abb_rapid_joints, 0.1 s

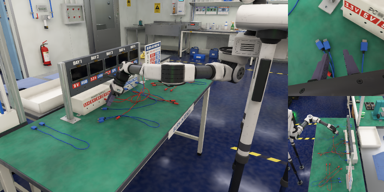R joints -62 98 99 96 -67 -73 -83, 840 215 88, 38 33 -86, 68 -73 2, 34. Torso joints 613. Base. Camera 165 1074 587, 42 -82 -39, -89 -46 -1
MoveAbsJ [-62.5,98.0,99.2,96.0,-66.6,-73.1,-83.0], vmax, fine, tool0;
g_MoveTo 33.6;
Set_torso [612.8];
Set_base [0.0,0.0,0.0];

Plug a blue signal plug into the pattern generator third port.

MoveAbsJ [-62.6,97.8,99.8,93.0,-66.4,-76.4,-89.1], vmax, fine, tool0;
Set_torso [611.9];
Set_base [0.3,0.0,0.0];
